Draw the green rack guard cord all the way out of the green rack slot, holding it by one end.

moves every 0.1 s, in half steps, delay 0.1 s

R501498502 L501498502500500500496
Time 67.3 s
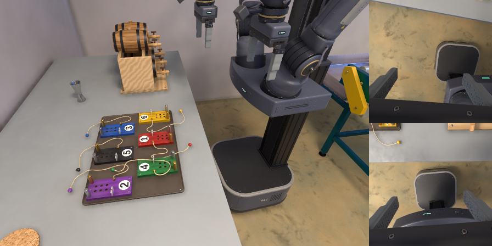C540 R517574464500600500478500598110e560498528 L553570394500600500478500598110e627501418

L492500499
L476504494500502503487
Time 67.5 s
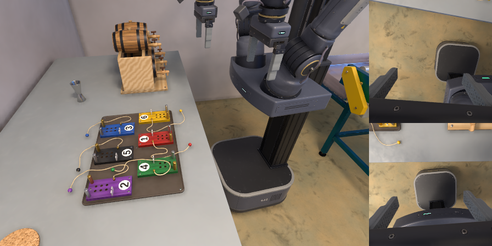C540 R517574464500600500478500598110e560498528 L552570394500600500478500598110e626501417

L453510484498504507500
L430514475498504510479
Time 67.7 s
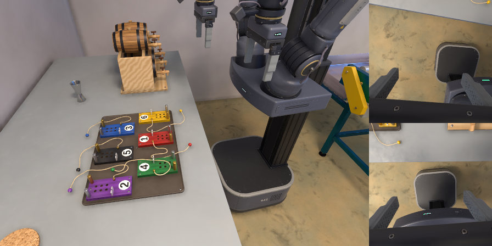C540 R518574464500600500478500598110e560498528 L547571392498600500480500598097e622500416

L413516468499506511500
L404518466500506513490
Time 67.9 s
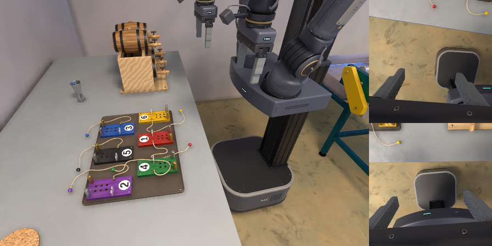C540 R517574464500600500478500598110e560498528 L538573389494600500482499598085e615500413

L398520465499506514500
L397520464497506515489
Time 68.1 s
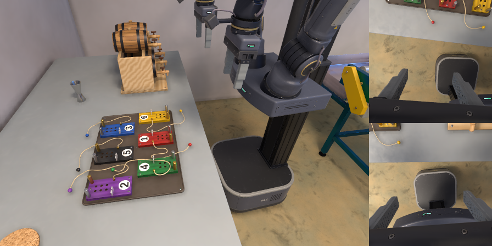C540 R517574464500600500478500598110e560498528 L527575385490599500484498599075e606500409

L395520462497506515500
L398518463499506514490
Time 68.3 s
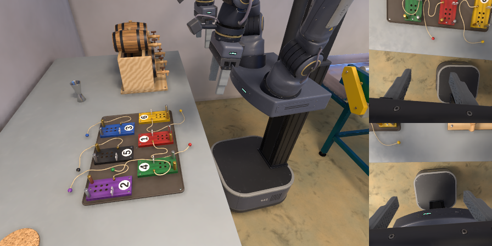C540 R517574464500600500478500598110e560498528 L515577381484599500486498599064e597502406

L398518463499508514500
L395518462497508515488
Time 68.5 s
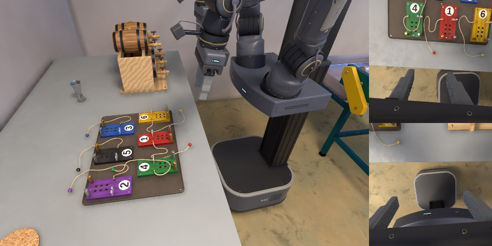C540 R517574464500600500478500598110e560498528 L504580376480598500489498599054e588505403

R503500503 L397520464497506515500
L397522464497506515482
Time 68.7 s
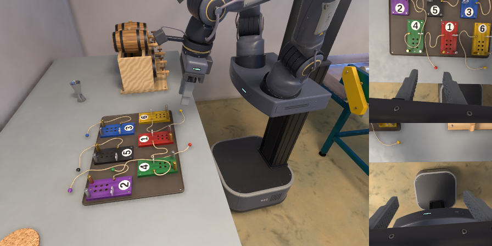C540 R517574464500600500478500598110e560498528 L493582372475597500492498600042e579509400

L399526467497508518500
L399534467497510521500
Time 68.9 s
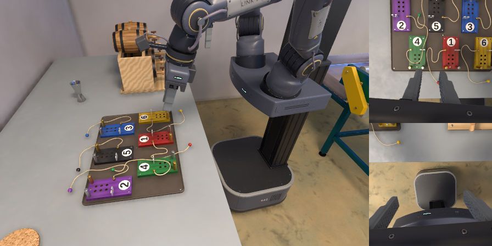C540 R517575464500600500478500598110e560498528 L482585368469595500495498600023e571514397

L405544465497508518500
L411554468499506514500
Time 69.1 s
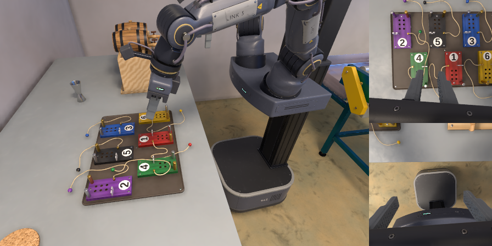C540 R518575464500600500478500598110e560498528 L471590364463593501498499600023e564520394

L419564471499504511500
L424572475498504510500
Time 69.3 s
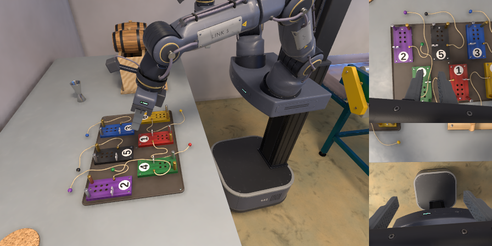C540 R517575464500600500478500598110e560498528 L462597361460592501500499600023e556529392

L437572477498504510500
L448574481499504511500
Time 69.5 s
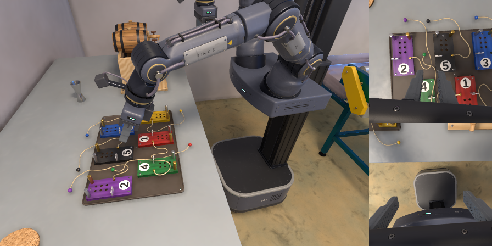C540 R517575464500600500478500598110e560498528 L454606358457590501502499600023e550538390

L463558487498504510500
L476540494
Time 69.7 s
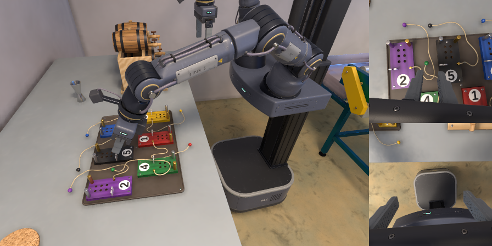C540 R517575464500600500478500598110e560498528 L450613357455589502504500600023e546544389

L487522497498500504500
L497508500500500503500
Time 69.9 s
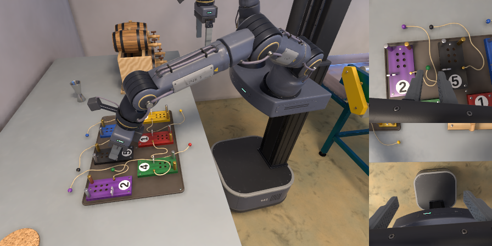C540 R518575464500600500478500598110e560498528 L448616356453588501504500600023e545547388

hold
hold
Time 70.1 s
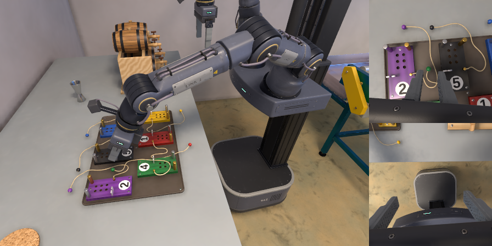C540 R518575464500600500478500598110e560498528 L448616356453588502504500600023e545547388

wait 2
L503494503
L504494505
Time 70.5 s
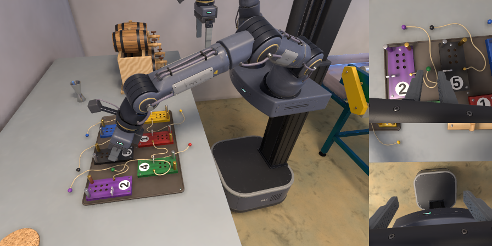C540 R518575464500600500478500598110e560498528 L448616356453588502504500600023e545547388

hold
hold
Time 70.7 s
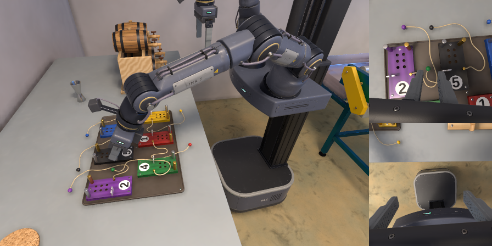C540 R518575464500600500478500598110e560498528 L449616356453588502504500600023e546546388

L500500503
L493510501
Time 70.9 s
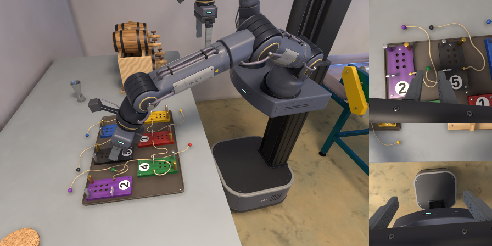C540 R518575464500600500478500598110e560498528 L448616356453588502504500600023e545547388

L484522500
L476538499
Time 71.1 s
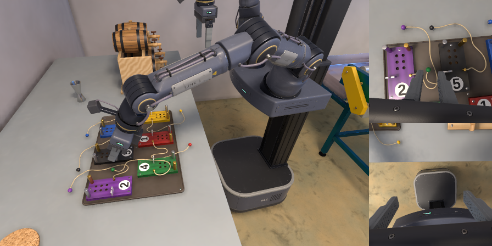C540 R518575464500600500478500598110e560498528 L447618356453588502504500600023e543550388

L473548499
L482548500
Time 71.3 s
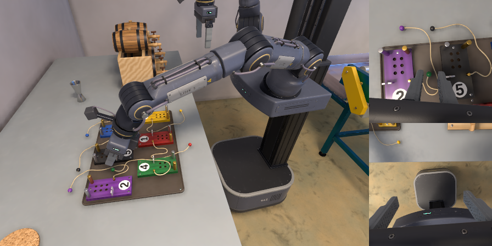C540 R517575464500600500478500598110e560498528 L443624356453588502504500600023e540557389

L493542501
L500532500
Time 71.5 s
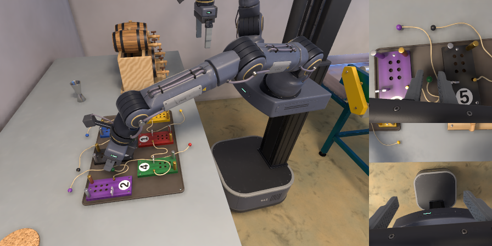C540 R517575464500600500478500598110e560498528 L442629355453588502504500600023e539561389

L501524502
L503512503
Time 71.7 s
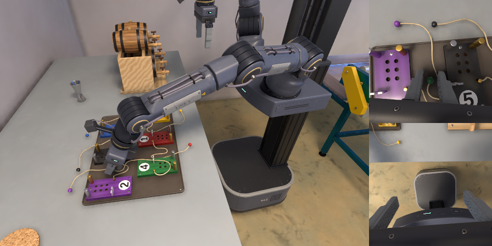C540 R518575464500600500478500598110e560498528 L442632355453588502504500600023e538563389

hold
hold
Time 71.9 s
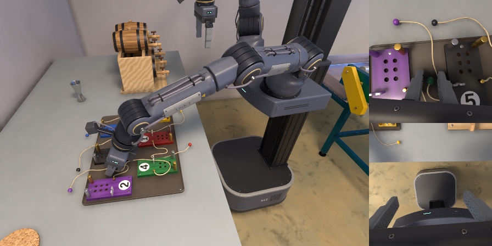C540 R518574464500600500478500598110e560498528 L442632355453588502504500600023e538563389

L501498502500500500476
hold
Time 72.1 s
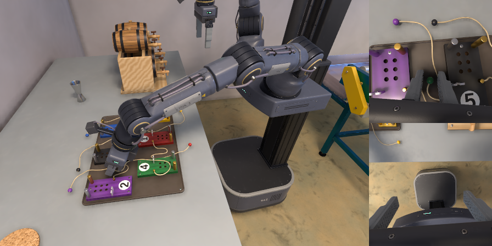C540 R518575464500600500478500598110e560498528 L442632355453588502504500600023e538563389

L503500503
L503500503
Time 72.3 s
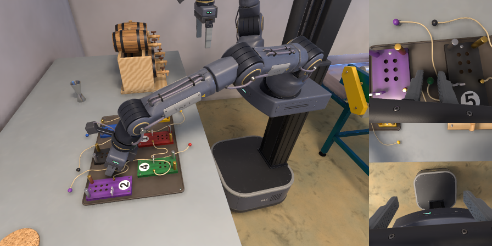C540 R518575464500600500478500598110e560498528 L442632355453588502504500600014e538563389

hold
hold
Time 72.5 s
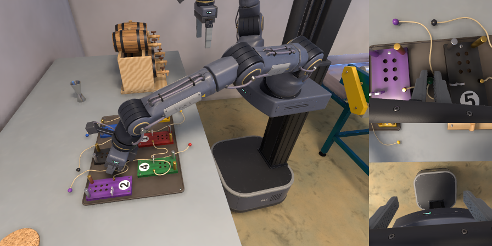C540 R518575464500600500478500598110e560498528 L442632355453588502504500600010e538563389

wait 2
L504484502
L508466501
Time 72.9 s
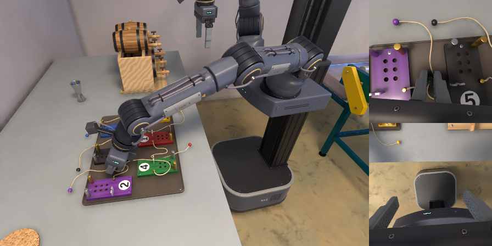C540 R518575464500600500478500598110e560498528 L442632355453588502504500600010e539562389

L514440501
L524424501
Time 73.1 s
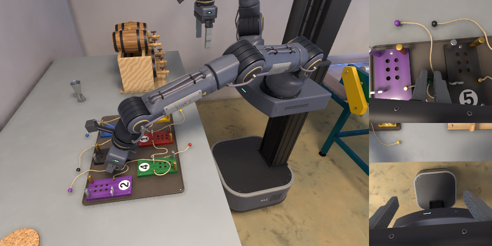C540 R517575464500600500478500598110e560498528 L443628355453588502504500600010e540557389

L538414499501500492500
L554416499499502483500
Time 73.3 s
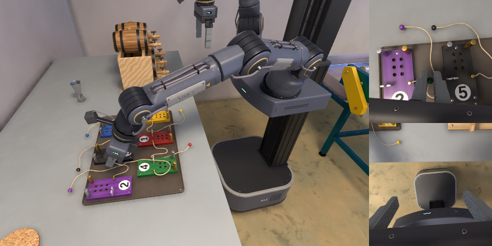C540 R518574464500600500478500598110e560498528 L446619355454589502504500600010e543550388

L566418497498502478500
L574420495499500477500
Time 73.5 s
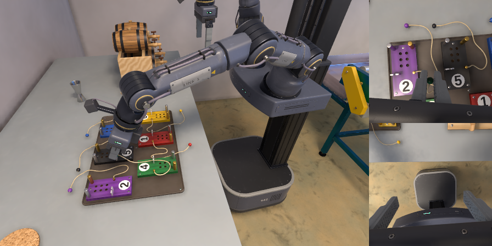C540 R518575464500600500478500598110e560498528 L452610354460592501504500600010e546544389

L579424494499500474500
L577424495499500474500
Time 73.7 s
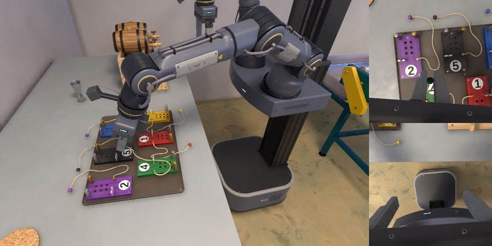C540 R518575464500600500478500598110e560498528 L460602353468595501504500600010e549538390

L570428496499500477500
L558440498500500482500
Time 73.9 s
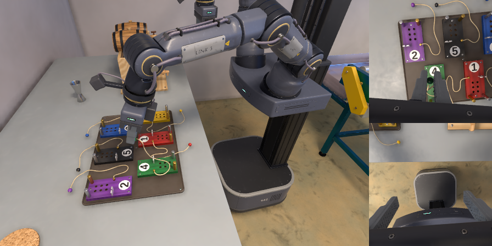C540 R518575464500600500478500598110e560498528 L468594353476597501504500600010e551534391

L546456498500500484500
L533468499499500490500
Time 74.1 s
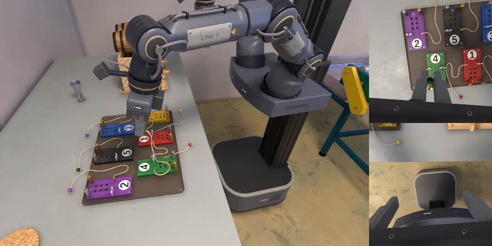C540 R518575464500600500478500598110e560498528 L474588352482598501504500600010e552533392

L517484502501500494500
L505494503
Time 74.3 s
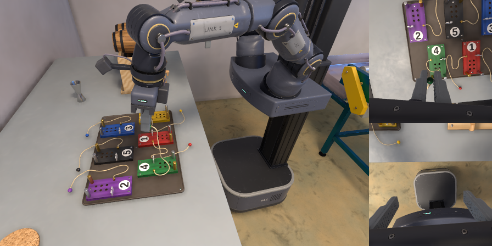C540 R517575464500600500478500598110e560498528 L477586352485599501504500600010e552532392

hold
hold
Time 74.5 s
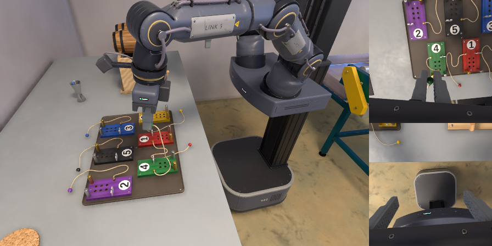C540 R517575464500600500478500598110e560498528 L477586352486599501504500600010e552533392

hold
L517502496499500498500
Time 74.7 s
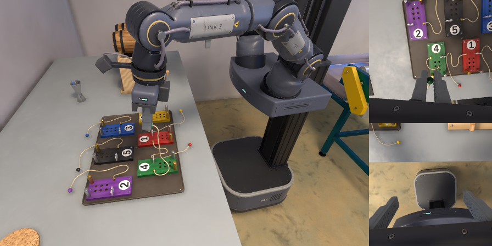C540 R518575464500600500478500598110e560498528 L477586352486599501504500600010e552533392

L537510488499500496500
L559518477499500493500
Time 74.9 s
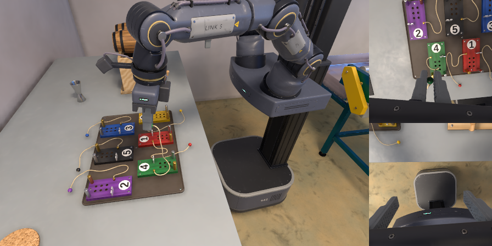C540 R517575464500600500478500598110e560498528 L479586351487599501504500600010e554531391

L577528470498500488500
L588538465498500486500
